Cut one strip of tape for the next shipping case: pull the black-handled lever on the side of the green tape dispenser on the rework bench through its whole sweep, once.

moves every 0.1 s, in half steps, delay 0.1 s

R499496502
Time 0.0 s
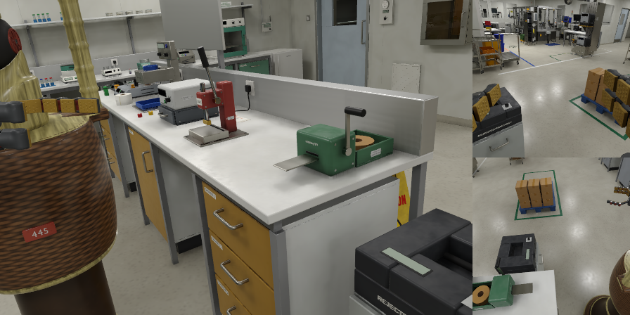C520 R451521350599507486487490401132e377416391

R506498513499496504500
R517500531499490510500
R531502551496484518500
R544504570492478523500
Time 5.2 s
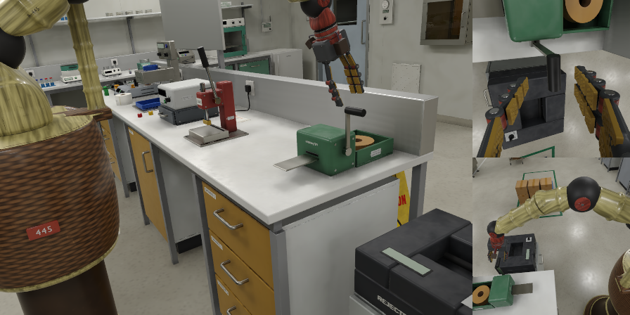C520 R578558519534594511580466549066e462448483

R506512502500500500497
R516528501500502500484
R525548502
R528554505501502498470
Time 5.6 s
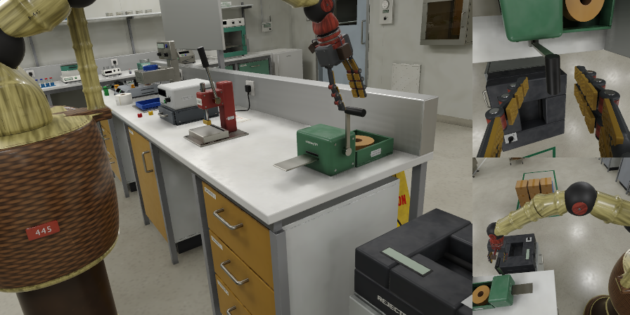C520 R581563520533594510580466549066e465452483

R521552505501500498500
R515538505501500498465
R508522503
R501512503
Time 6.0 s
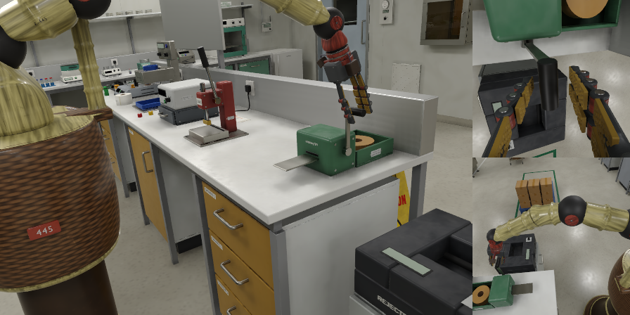C520 R586574521533594510581466548046e469465484

R497504501
hold
hold
R496496501500500500493
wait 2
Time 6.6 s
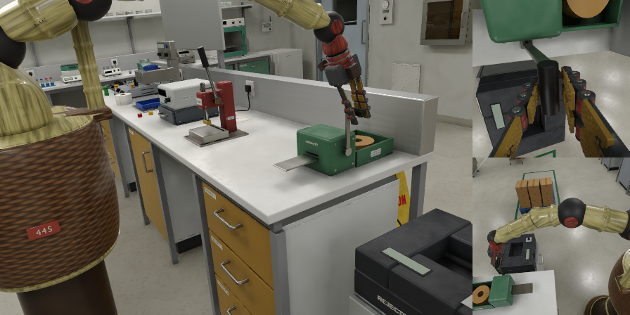C520 R587575521534594511581466548030e470467484

hold
R497494501
hold
hold
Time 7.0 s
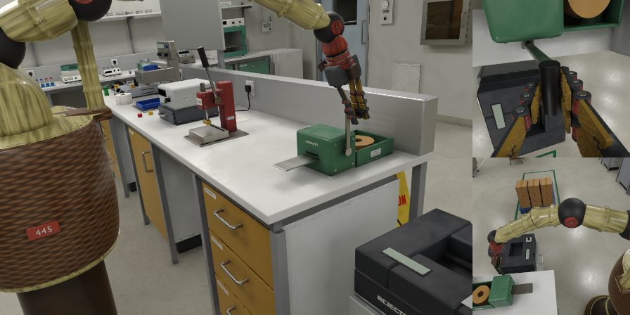C520 R586576520533594511581466548023e470467484

hold
R487494496502500494500
R473496487504500489500
R452502473506502483500
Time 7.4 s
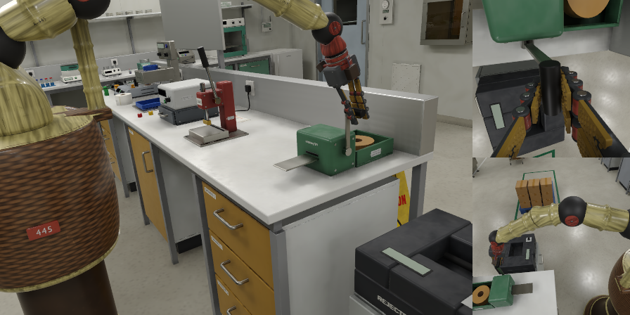C520 R585576520536593511580463548023e470466484

R434510463507504479500
R427524460508504475500
R431536462509504473500
R436548466509504473500
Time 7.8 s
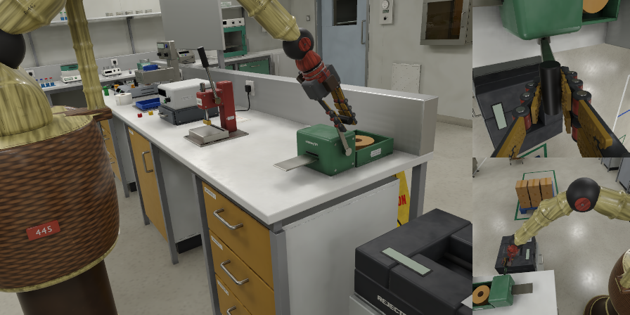C520 R573579512552584515573447544023e463450480

R443558468509504473500
R452562473508504475500
R463560479507504479500
R473550487508504484500
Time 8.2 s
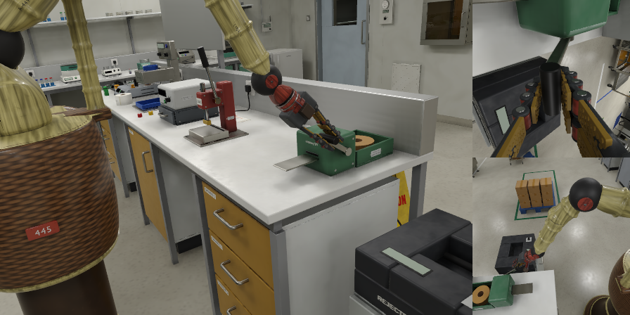C520 R562591506567572519562432538023e462451478

R482540492506502487500
R489522496503500492500
R494508500
hold
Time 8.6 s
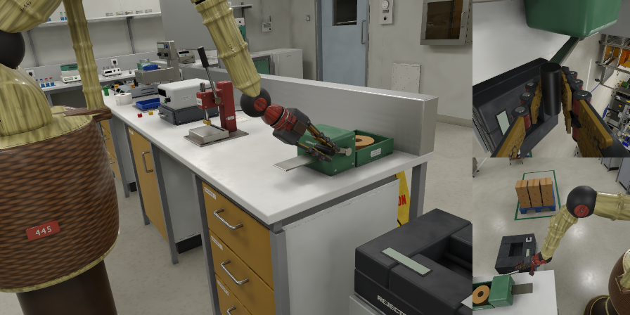C520 R560597504574565520556425535023e464458478

hold
R497490503497500508500
R504472508496498513500
R518448515494498519500
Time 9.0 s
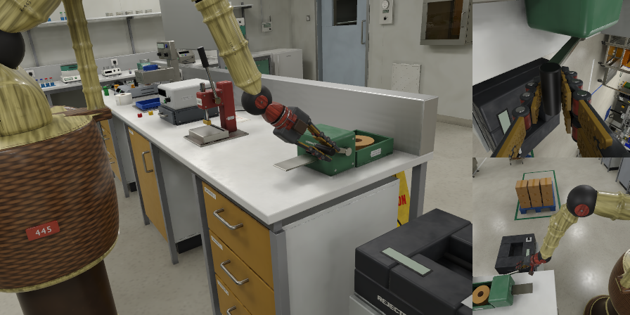C520 R560596505571567519559427536023e463457478

R529436520490496524500
R543430529489496526500
R552436532490496528510
R559446537490496528500
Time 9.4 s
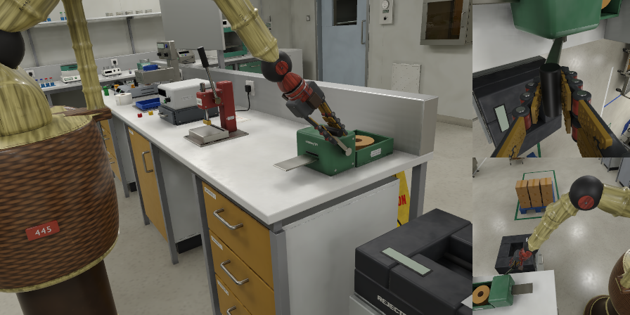C520 R568584510558580517569441542023e461449479

R562456536490496528537
R557468536492498525500
R550478534493498521540
R536486525495498515540
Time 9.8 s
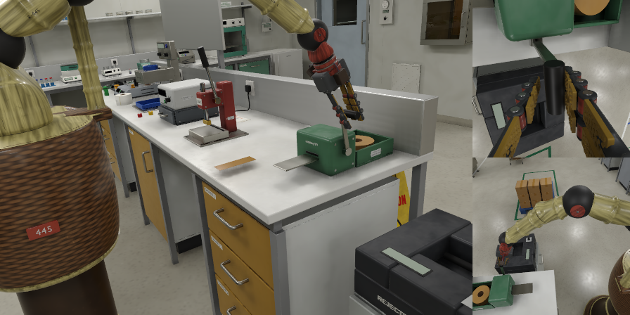C520 R582576518540591512578459547036e466456482

R522484516497498509540
R502474507499500504540
R485458499500500500540
R473436493501500498540
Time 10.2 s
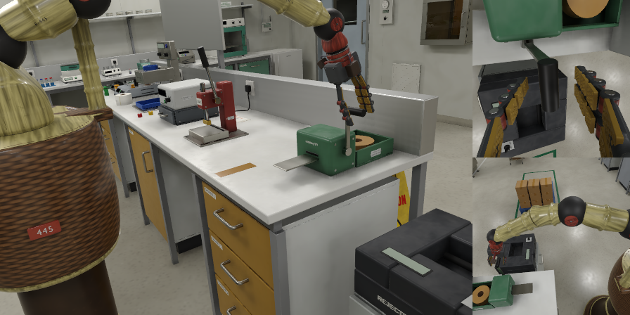C520 R586573520533594510581466548071e469465484

R465420490501500498540
R456410487500500500540
R446410486500500500539
R438418483
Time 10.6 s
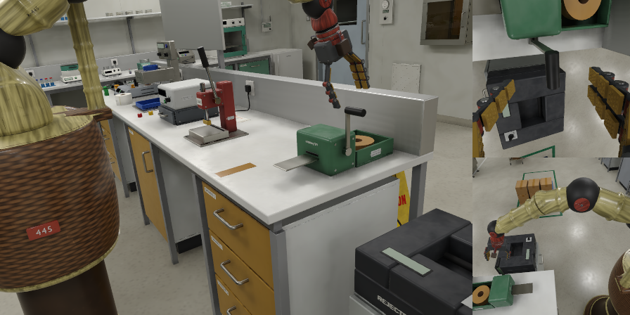C520 R578556518534593511580465548106e463449482

R439430481499500502500
R448452485
R463472490
R480488495
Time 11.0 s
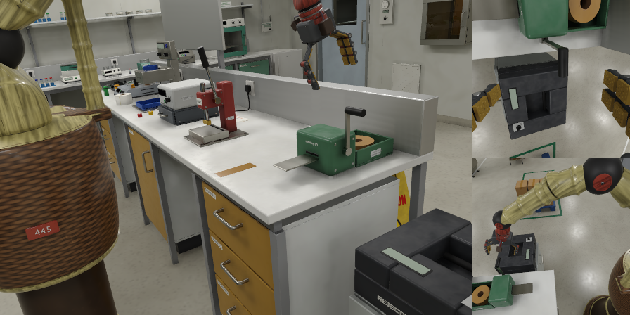C520 R566544514535593511580464548132e453432479

hold
R496498501
hold
hold
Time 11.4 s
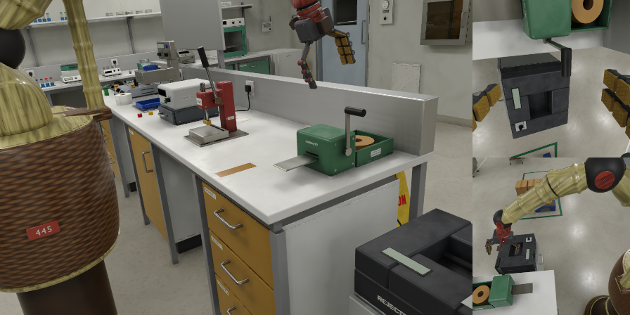C520 R566543514534593511580465548132e451431478

hold
R494494500
R494492500
hold
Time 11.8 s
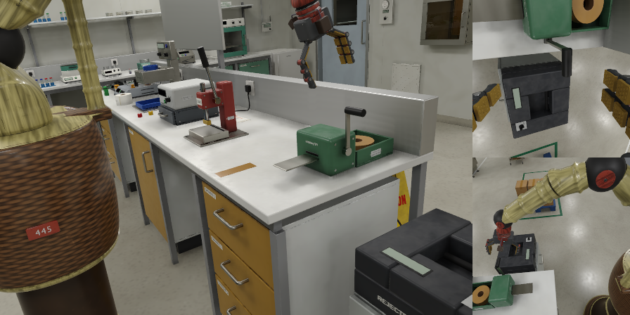C520 R565543514534593511580465548132e451430478

hold
hold
hold
hold
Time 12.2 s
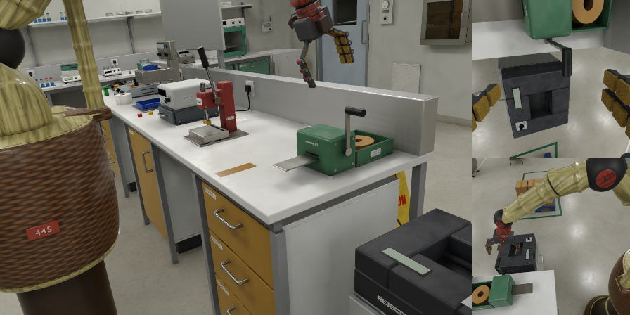C520 R565542514534593511580465548132e451430478

hold
hold
hold
hold
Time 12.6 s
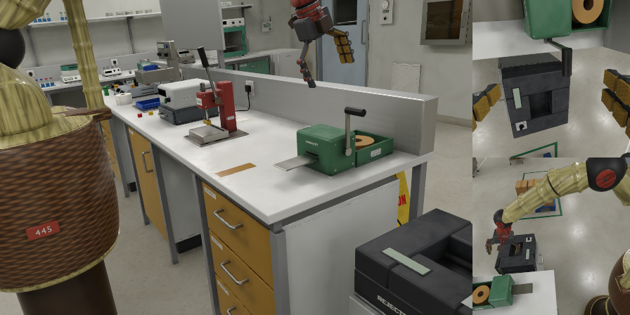C520 R565542514534593511580465548132e451430478

done
